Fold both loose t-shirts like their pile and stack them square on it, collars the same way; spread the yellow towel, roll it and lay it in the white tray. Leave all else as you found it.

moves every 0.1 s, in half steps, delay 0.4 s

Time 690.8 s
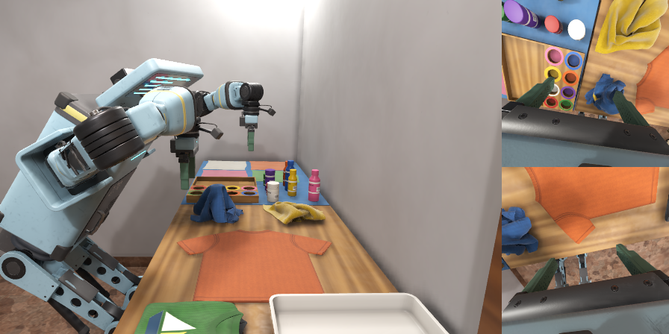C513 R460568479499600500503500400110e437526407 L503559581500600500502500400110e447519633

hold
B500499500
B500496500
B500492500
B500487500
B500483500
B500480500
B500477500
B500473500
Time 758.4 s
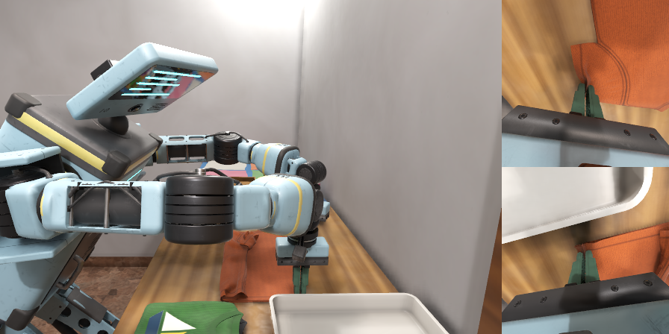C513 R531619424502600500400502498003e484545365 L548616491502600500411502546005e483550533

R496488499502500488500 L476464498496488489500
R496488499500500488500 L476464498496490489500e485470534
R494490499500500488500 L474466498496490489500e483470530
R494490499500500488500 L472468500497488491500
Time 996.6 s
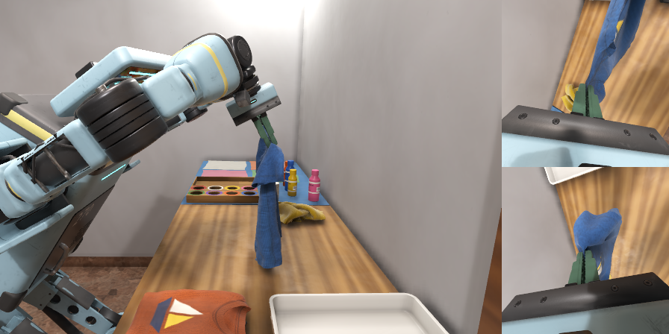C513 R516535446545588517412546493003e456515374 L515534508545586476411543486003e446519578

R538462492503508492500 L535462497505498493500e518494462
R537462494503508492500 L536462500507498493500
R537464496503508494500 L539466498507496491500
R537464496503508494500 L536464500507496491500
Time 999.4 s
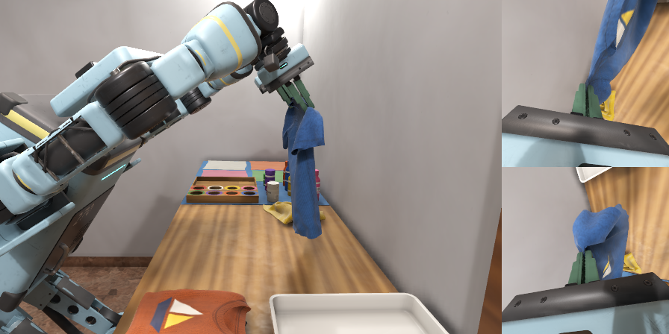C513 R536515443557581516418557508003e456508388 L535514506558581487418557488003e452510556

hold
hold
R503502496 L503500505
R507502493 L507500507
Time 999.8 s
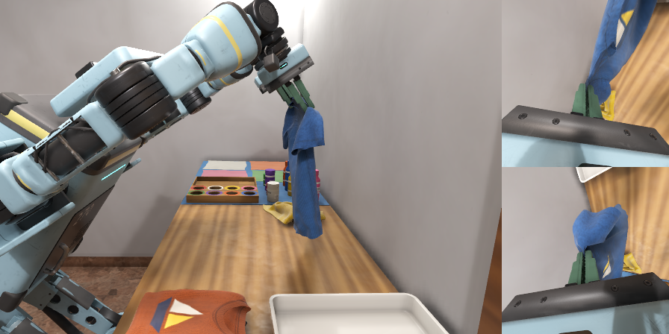C513 R536515443557581516418557508003e456508388 L535514506558581487418557488003e452510556

R507502491 L507500509
R507502491 L507500509
R507500491 L506500511
R507500491500502500500 L508502511
R508502489 L508502513
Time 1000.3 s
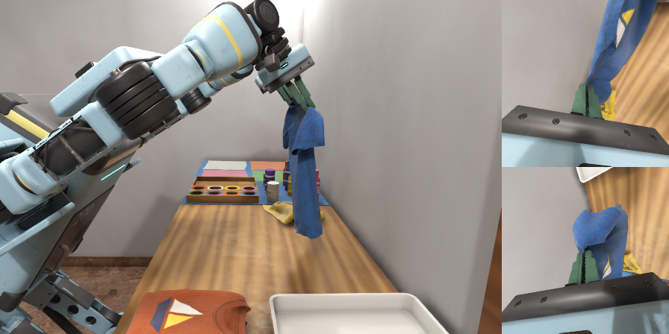C513 R537515443557581516418557508003e457509388 L535514506558581487418556488003e452510556

R508502487 L508502513
R508500487 L508500513
R508500487 L506502513
L504502513
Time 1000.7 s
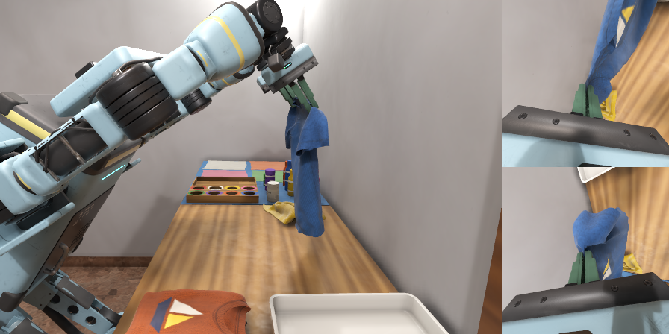C513 R538515442557581516418557508003e457509388 L537514507558581486418557488003e453510556

hold
hold
hold
hold
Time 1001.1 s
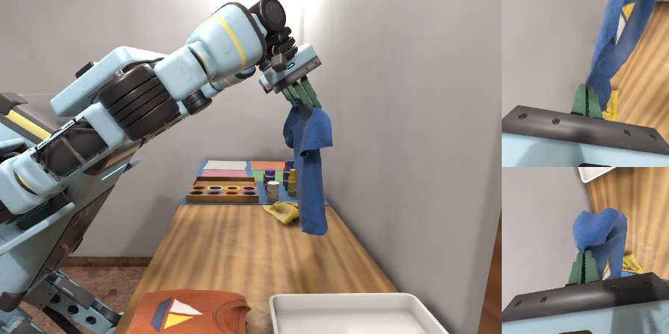C513 R540515441557580516418557508003e457509389 L538514508558580486418557489003e453510555

hold
hold
hold
hold
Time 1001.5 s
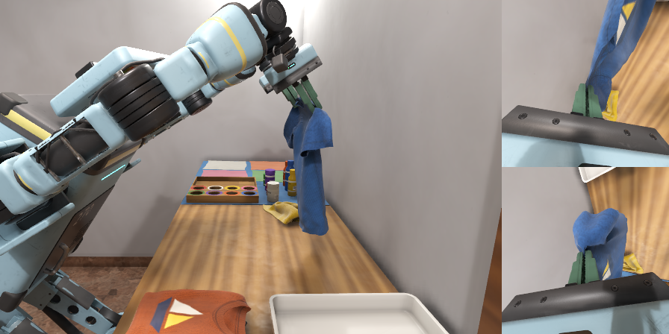C513 R540515441557580517418557508003e457509389 L538514508558580486418557489003e453510555

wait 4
R526502488499504496500 L526502504503496494500
R550502487500504490500 L551504500502496490500
R558508489498504488500 L559508497502496488500
R556510488498504488500 L555508498502496486500
R550508491498504488500 L549508499502494486500
R544510491500504486500 L544510501502494488500
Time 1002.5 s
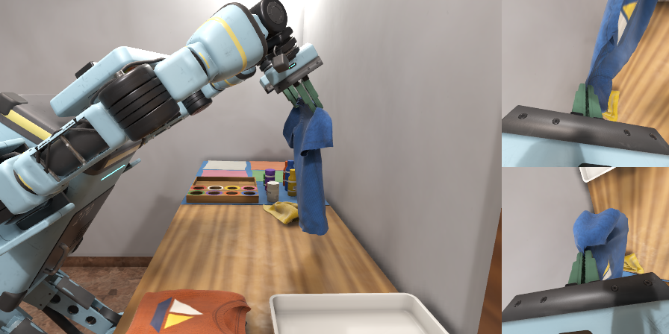C513 R541515441558580517419558508003e458509390 L540514508559580486419558489003e454510554

R540514492500506486500 L538512500502496488500
R534516491498506488500 L532516501502496486500
R525516494498504488500 L526516504502496486500e502508514
R519518495500504488500 L519518505500496486500
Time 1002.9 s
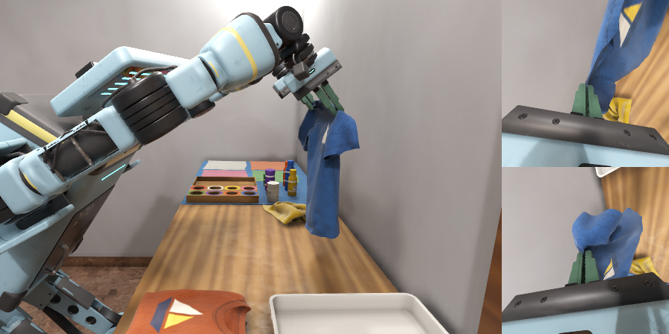C513 R553516440565575516424564509003e460512395 L551515506566574487425564487003e457513546

R515524494500504490500 L514522504500496490500
R511530494499502494500 L511532506501498494500
R509538495499502494500 L509538507501498494500
R505542495e498514471 L505540507
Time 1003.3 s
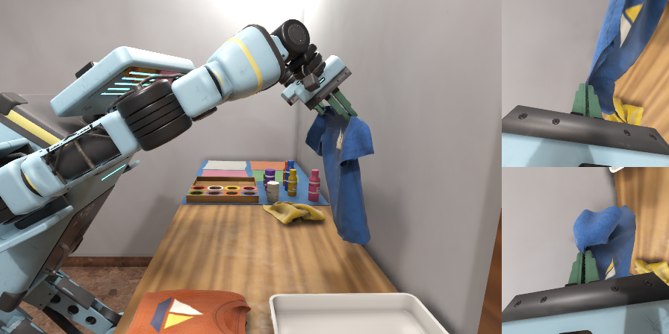C513 R560519440572568514430571511003e462515394 L558519504572568489431571487003e458515545

R497542493 L497540508
R491538493 L489540506
R483540493500502502500 L481540505500498502500
R475540494 L473540506
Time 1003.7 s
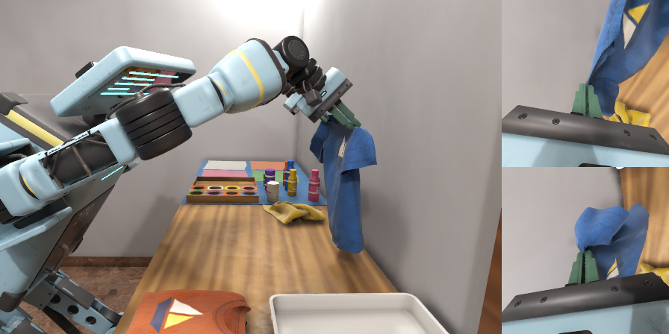C513 R562525440576564514435575512003e462518390 L561525504576564489435575486003e459519550

R466540495499500504500 L467540505502500502500e488506541
R462540494 L463540504502500502500
R463542492 L463540504
R465542493498502502500 L463540504499498504500
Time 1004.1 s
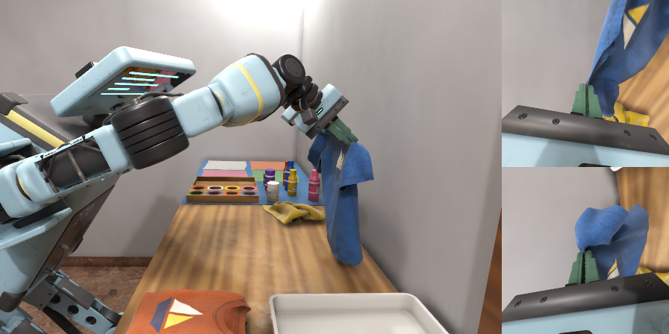C513 R560533440576564513435575512003e462521384 L559533504576564489435575485003e459522556

R466540495497502504500 L465540505
R466540495 L467540507501498504500
R467540493499500504500 L467540507
R466542495 L465540503
